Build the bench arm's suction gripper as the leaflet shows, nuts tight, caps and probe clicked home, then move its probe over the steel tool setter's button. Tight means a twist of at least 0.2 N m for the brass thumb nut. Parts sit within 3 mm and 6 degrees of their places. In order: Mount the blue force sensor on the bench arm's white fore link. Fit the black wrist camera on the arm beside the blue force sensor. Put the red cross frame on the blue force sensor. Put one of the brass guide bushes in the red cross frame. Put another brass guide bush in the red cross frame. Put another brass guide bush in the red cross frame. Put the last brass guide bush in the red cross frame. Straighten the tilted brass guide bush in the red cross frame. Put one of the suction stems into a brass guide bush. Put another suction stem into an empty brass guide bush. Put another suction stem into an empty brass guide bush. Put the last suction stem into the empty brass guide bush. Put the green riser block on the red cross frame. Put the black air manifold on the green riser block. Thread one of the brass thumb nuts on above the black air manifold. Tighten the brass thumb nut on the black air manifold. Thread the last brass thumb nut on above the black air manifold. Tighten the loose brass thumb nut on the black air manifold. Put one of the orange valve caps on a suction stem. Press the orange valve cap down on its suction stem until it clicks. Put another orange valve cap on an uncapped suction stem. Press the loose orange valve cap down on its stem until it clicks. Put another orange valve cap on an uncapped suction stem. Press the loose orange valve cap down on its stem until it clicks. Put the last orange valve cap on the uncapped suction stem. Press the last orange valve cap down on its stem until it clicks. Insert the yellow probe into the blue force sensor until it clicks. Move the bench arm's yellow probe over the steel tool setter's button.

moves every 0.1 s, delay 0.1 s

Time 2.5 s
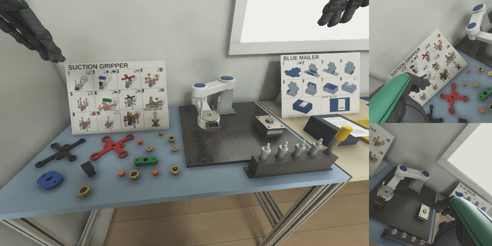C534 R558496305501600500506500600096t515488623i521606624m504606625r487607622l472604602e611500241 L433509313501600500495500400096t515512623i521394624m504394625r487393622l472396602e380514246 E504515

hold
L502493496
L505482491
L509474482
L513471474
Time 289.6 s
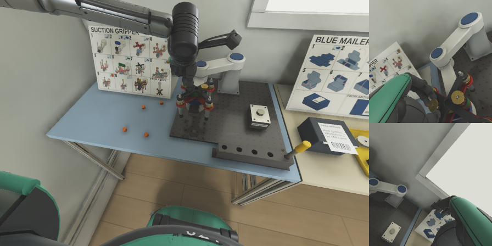C553 R572495321500600500519500598096t515488623i521606624m504606625r487607622l472604602e610510259 L501572346500600501508501400016t518468624i524435625m506439624r490457556l478458551e422503301 E511545

Lt494474489m500507497
L502500500
Lt505475490i497517494m500508497
Lt511482494i497517494m500506498
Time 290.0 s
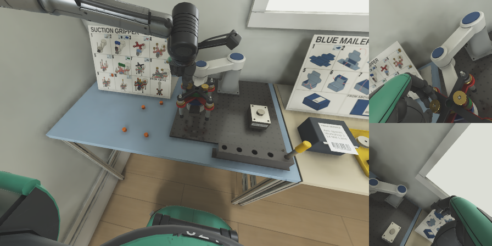C553 R572495321500600500519500598096t515488623i521606624m504606625r487607622l472604602e610510258 L501573346500600501509501400000t504456619i524438625m506444622r490457556l478458551e422503301 E511545

Lt512487496i498511496m500508497
Lt508496499i500503499m499505497r500500502l500501501
L500499498t504513504i501492502m500496500r500502506l501501503
L500498498t503526506i501485503m500489501r500502505l501502507
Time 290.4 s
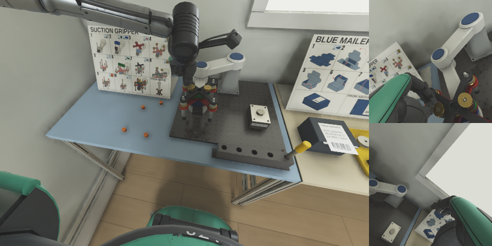C553 R572495321500600500519500598096t515488623i521606624m504606625r487607622l472604602e610510258 L501572346500600501509501400000t513449618i523445623m506441623r490458558l478459552e422503301 E511545

L500498498t502529507i501485503m500489502r500502507l500501505
L501498498t502528505l500501503
L501496499t502519502r500500504l500500502
L500493500t502508501
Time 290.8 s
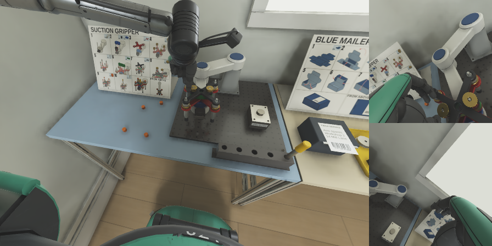C553 R572495321500600500519500598096t515488623i521606624m504606625r487607622l472604602e610510259 L501572346500600501509501400034t515479624i524430626m506430625r490460565l478461557e422503301 E511545

L499491500t500498500l500500502
L499491500t499493500
L500491500
L500492500
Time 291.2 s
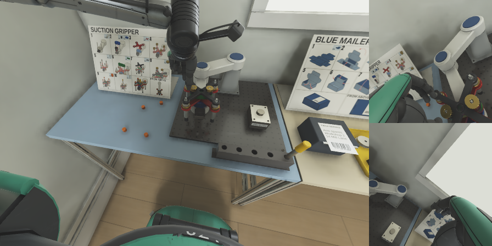C553 R572495321500600500519500598096t515488623i521606624m504606625r487607622l472604602e610510259 L501568346500600501509501400034t515479625i524430626m506430625r490460566l478461559e422502300 E511545

L500494500
Lt500499500
hold
hold
L505500496
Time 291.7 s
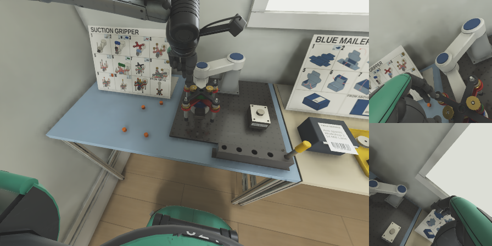C553 R572495321500600500519500598096t515488623i521606624m504606625r487607622l472604602e610510259 L501566346500600501509501400032t515477625i524430626m506430625r490460566l478461559e421501300 E511545

L510500492
L511501490
L510501492e508496501
L506500495e506496500
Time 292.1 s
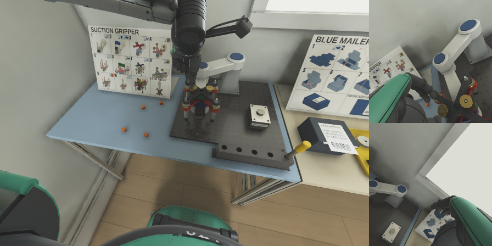C553 R572495321500600500519500598096t515488623i521606624m504606625r487607622l472604602e610510259 L504567343500600501509501400032t515477625i524430626m506430625r490460566l478461559e425500301 E511545

hold
hold
hold
L500505500
L500509500
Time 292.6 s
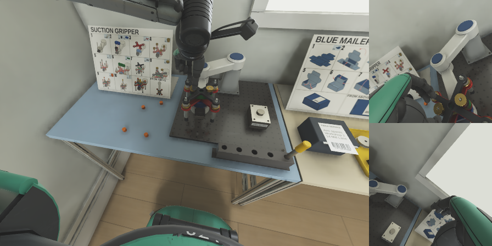C553 R572495321500600500519500598096t515488623i521606624m504606625r487607622l472604602e610510259 L505567342500600501509501400032t515477625i524430626m506430625r490460566l478461559e425500301 E511545

L500511499
L500509499
L500505500
L500502500
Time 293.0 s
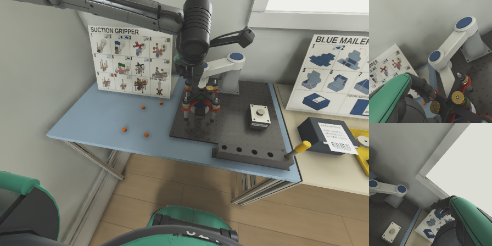C553 R572495321500600500519500598096t515488623i521606624m504606625r487607622l472604602e610510259 L505571342500600501509501400032t515477625i524430626m506430625r490460566l478461559e426502302 E511545

hold
hold
L500501499500499500500t500499500i500501500l501500500
L500502500500496500500t500495499i500503499m500503499r500500499
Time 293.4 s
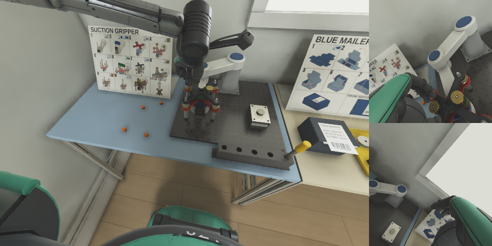C553 R572495321500600500519500598096t515488623i521606624m504606625r487607622l472604602e610510259 L505571342500600501510501400032t515477625i524430626m506430625r490460566l478461559e426502302 E511545

L500502500500488500500t500498500i500502500m500502500r500501500
L500500500500478500500t500495499i500503499m500502499r500500499e521495503
L501500500500471500500t500501500i500500501m501500500r500500501
L501500500500471500500
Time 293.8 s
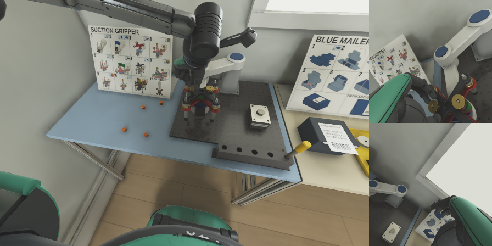C553 R572495321500600500519500598096t515488623i521606624m504606625r487607622l472604602e610510259 L506572342500600500537500407025t515473624i524433625m506432625r490460566l479461559e434501303 E511545

L501501499500481500500i500499500
Lm500499500
hold
hold
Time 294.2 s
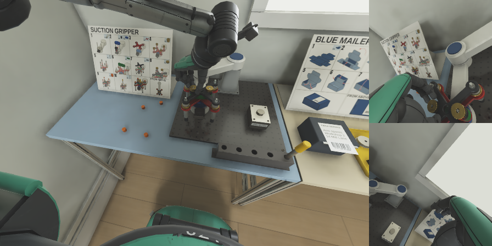C553 R572495321500600500519500598096t515488623i521606624m504606625r487607622l472604602e610510258 L506572342500600500552500415028t515475624i524432625m507432625r490460567l479461559e438502304 E511545

hold
hold
L500499501t500495500i500505500m500505500
Lt500490500i500510500m500510500
Lt500496500i499501500m500501500r500500499
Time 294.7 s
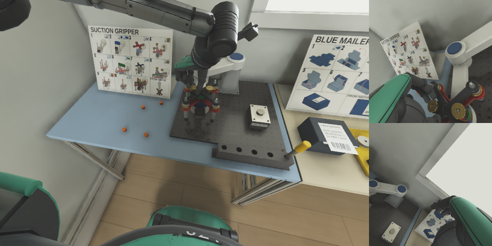C553 R572495321500600500519500598096t515488623i521606624m504606625r487607622l472604602e610510259 L506572342500600500552500415023t515472624i524434625m507434625r490460567l479461559e438502304 E511545

Lt501487496i499505498m499505497r500500497l500500498
Lt503476491i498510496m499510495
L500500500t503471487i498514495m499513494r500500497l500500497
Lt502476490i498512496m500511495r500500497
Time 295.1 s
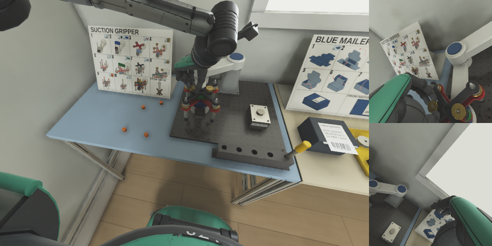C553 R572495321500600500519500598096t515488623i521606624m504606625r487607622l472604602e610510259 L506572342500600500552500415017t516468624i524437625m506436624r490460564l479461557e438502304 E511545

Lt502476491i498513496m500512496r500500497l501499498
Lt502474489i498514495m499514495r500500497l501499498
Lt502473489r500500497l501499498
Ll500500498
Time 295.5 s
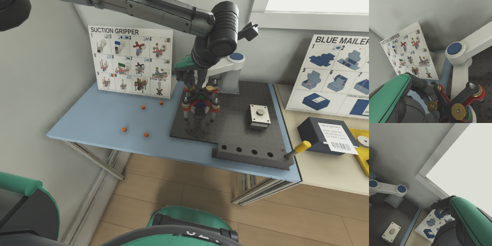C553 R572495321500600500519500598096t515488623i521606624m504606625r487607622l472604602e610510259 L506572342500600500552500415016t515468624i524438625m505437624r490460560l479459554e438502304 E511545

Lr500499497l500500498
hold
Ll500499498
hold
L499500500500503500500r499499499
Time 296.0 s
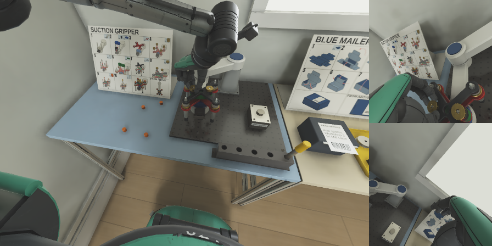C553 R572495321500600500519500598096t515488623i521606624m504606625r487607622l472604602e610510259 L506572342500600500552500415016t515468624i524438625m505437624r490459557l479459552e438502304 E511545

L499500500500506500500
L499500500500508500500t502471487i497514495
L499500500500510500500m501513494r500499499
L499500500500511500500
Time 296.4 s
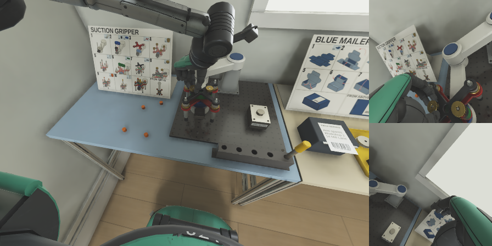C553 R572495321500600500519500598096t515488623i521606624m504606625r487607622l472604602e610510259 L506572342500600501542500409016t517468624i523437625m505437624r490458556l478459551e435502304 E511545

L499500500500512500500
L500500500500512500500e490498497
L500500500500511500500t499471488m500512495r500499500
L500500501500508500500
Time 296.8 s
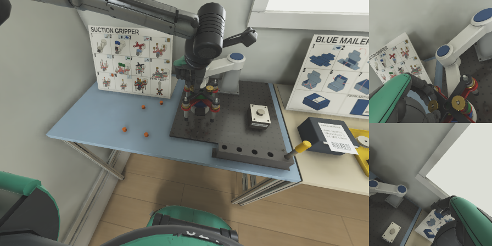C553 R572495321500600500519500598096t515488623i521606624m504606625r487607622l472604602e610509259 L505572342500600501527501404016t518468624i523436625m506438624r490458556l478459551e431501303 E511545

L501500501500506500500
L501500500500505500500t497471488m499511495
L501500500500504499500
L500500500500504500500
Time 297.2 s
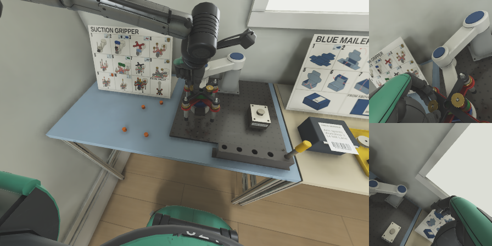C553 R572495321500600500519500598096t515488623i521606624m504606625r487607622l472604602e610509259 L505572342500600501520501402016t518468624i523436625m505438624r490457556l478459551e429502303 E511545

L500500500500504500500
L500500500500504500500t496471487
L500500500500504500500
L500500501500504500500
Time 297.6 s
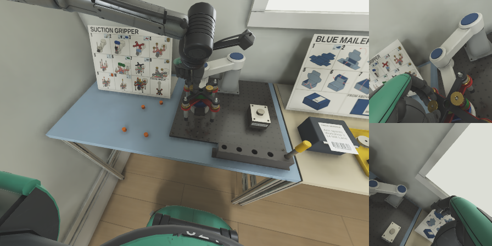C553 R572495321500600500519500598096t515488623i521606624m504606625r487607622l472604602e610509259 L505572342500600501515501401016t518468624i523437625m505438624r490457556l478459551e427502302 E511545

L500500501500504500500t495472488
L500500500500505500500
L499500501500505500500
L499500501499507500500t494472488
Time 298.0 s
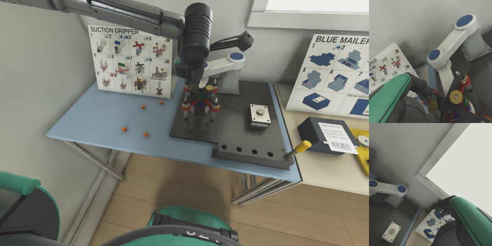C553 R572495321500600500519500598096t515488623i521606624m504606625r487607622l472604602e610509259 L505572342500600501509501400015t518468624i523437625m505438624r490457556l478459551e426502302 E511545

L499500500500509500500
L500500500500509500500
L500500500500506500500t492472488
L500500500500498500500
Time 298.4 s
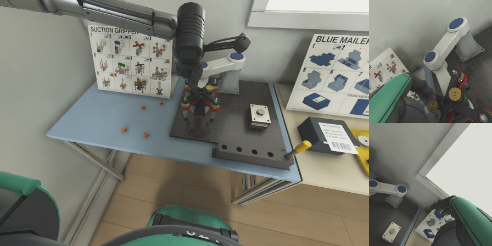C553 R572495321500600500519500598096t515488623i521606624m504606625r487607622l472604602e610509259 L505572342500600501498501400015t518468624i523437625m505438624r490457556l478459551e423503302 E511545

hold
hold
hold
Lt492472487m501512495
Lt495482493i499510497m501508497
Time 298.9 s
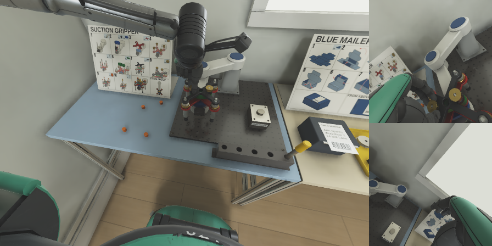C553 R572495321500600500519500598096t515488623i521606624m504606625r487607622l472604602e610509259 L505572342500600501502501400016t517468624i523437625m505438624r490457556l478459551e424503302 E511545

L500499500t498495499i500502500m500502500
L500498500t505501500i500499500m499499500
Lt505501500i499499500m499498500
L501498500t503501500i499498500m500497500
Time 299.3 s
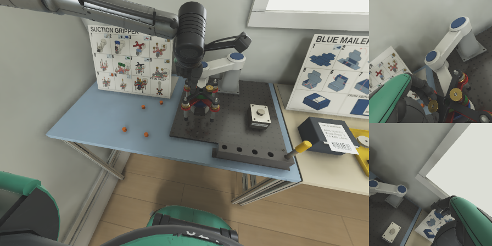C553 R572495321500600500519500598096t515488623i521606624m504606625r487607622l472604602e610509259 L505572342500600501502501400020t515470624i523435625m504436625r490457556l478459551e424503302 E511545

Lt502501500i500498500m500497500
Lt501503500i500497500m500497500
Li500499500
Lt500503500m500499500r500501501l500501501
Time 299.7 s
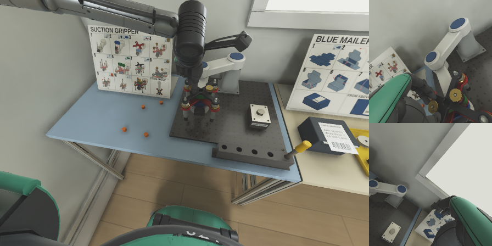C553 R572495321500600500519500598096t515488623i521606624m504606625r487607622l472604602e610509259 L505571342500600501502501400026t517473624i523432625m504433625r490457556l478459551e424503302 E511545

Lt499505500i500497500m501496500r500500503l501502503
Lt499510501i501491500m501491501r500501504l500502505
Li501491500m501491501r500501503
Lt499506500r500503504
L500496499m501497500r500502504l501500502
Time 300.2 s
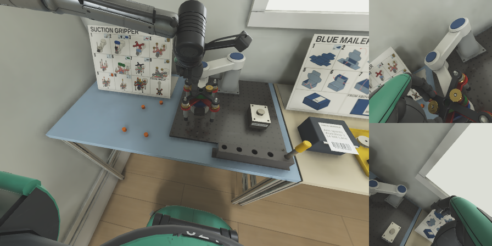C553 R572495321500600500519500598096t515488623i521606624m504606625r487607622l472604602e610509259 L505571342500600501502501400043t516482625i524424625m506424625r490458560l478461556e424503302 E511545

L500489499i500499500r500502503l501500502
L500481500r500500502
L500476500r500500502l500500502
L500478499
